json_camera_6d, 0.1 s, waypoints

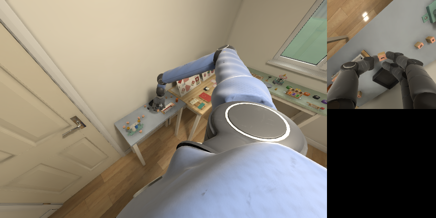R -53 1 1116, -12 62 78, -99 -6 -11, 11, tips 0 -18 176, 15 20 178, -15 12 176. Base. Head -43 49. Camera 935, 0 -65 -76
{"arm": {"position": [-0.053, 0.001, 1.116], "rotation": [0.024, 0.783, -0.622, -0.993, -0.056, -0.108], "gripper": 0.011, "thumb": [0.000, -0.018, 0.176], "index": [0.015, 0.020, 0.178], "middle": [-0.015, 0.012, 0.176]}, "base": [0.000, 0.000, 0.000], "head": [-0.754, 0.852]}

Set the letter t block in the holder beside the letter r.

{"arm": {"position": [-0.043, -0.005, 1.121], "rotation": [0.180, 0.767, -0.616, -0.975, 0.054, -0.217], "gripper": 0.000, "thumb": [0.000, -0.014, 0.175], "index": [0.015, 0.015, 0.177], "middle": [-0.015, 0.012, 0.176]}, "base": [0.000, 0.000, 0.000], "head": [-0.737, 0.846]}
